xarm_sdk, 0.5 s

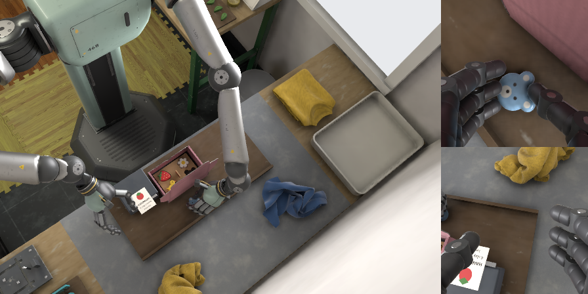R 559 -248 212, 69 19 -70, 26 -96 0, 70, tips 0 -44 145, 23 43 147, 0 43 146, -23 43 147. L 625 -9 34, -23 -54 -81, -65 70 -28, 25, tips 0 23 146, 23 -17 147, 0 -20 148, -23 -21 147. Base. Camera 837 -249 1484, -21 29 -93, 60 79 11
right.set_servo_cartesian([559.4, -248.5, 211.7, -180.0, -45.9, 15.2])
right.set_gripper_position(469)
right.move_thumb(0.0, -44.5, 144.7)
right.move_index(23.0, 42.6, 146.8)
right.move_middle(0.0, 42.7, 146.3)
right.move_ring(-23.0, 43.0, 147.0)
left.set_servo_cartesian([624.8, -8.6, 34.0, -160.6, -31.2, -147.6])
left.set_gripper_position(169)
left.move_thumb(0.0, 22.5, 145.6)
left.move_index(23.0, -17.4, 146.6)
left.move_middle(0.0, -20.3, 147.6)
left.move_ring(-23.0, -20.7, 147.1)
base.move(0.0, 0.0, 0.0)

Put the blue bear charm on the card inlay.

right.set_servo_cartesian([559.6, -248.5, 211.7, -180.0, -45.9, 15.2])
right.set_gripper_position(473)
right.move_thumb(0.0, -44.8, 144.7)
right.move_index(23.0, 42.9, 146.8)
right.move_middle(0.0, 43.1, 146.3)
right.move_ring(-23.0, 43.3, 147.0)
left.set_servo_cartesian([632.0, 34.6, 61.0, -161.3, -29.0, -139.4])
left.set_gripper_position(19)
left.move_thumb(0.0, 13.3, 142.6)
left.move_index(23.0, -15.7, 145.5)
left.move_middle(0.0, -14.9, 145.8)
left.move_ring(-23.0, -13.1, 145.4)
